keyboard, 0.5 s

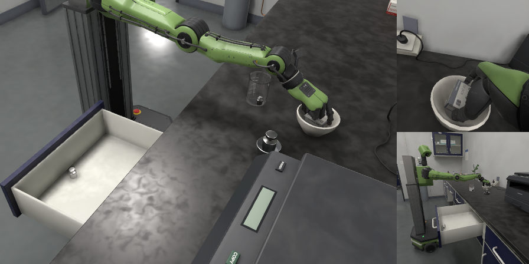R 415 716 892, 37 92 9, 63 -18 -76, 41, tips 15 10 124, 15 88 126, 7 44 63, -10 43 56. Camera 981, 5 67 74, 100 -7 0

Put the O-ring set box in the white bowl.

> r2 w1 x15
